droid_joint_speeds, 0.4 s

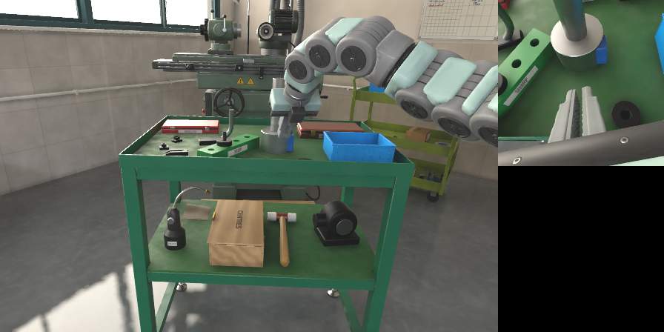R joints -61 8 28 24 28 -30 -136, 681 353 90, 62 16 -77, 25 -97 0, 7. Torso joints 286. Base. Camera -176 358 316, 93 9 -35, 11 -99 2

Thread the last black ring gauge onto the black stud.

[0.18, -0.07, 0.01, 0.07, -0.03, -0.04, 0.28, 0.45, 0.000, 0.000, 0.000, 0.000]
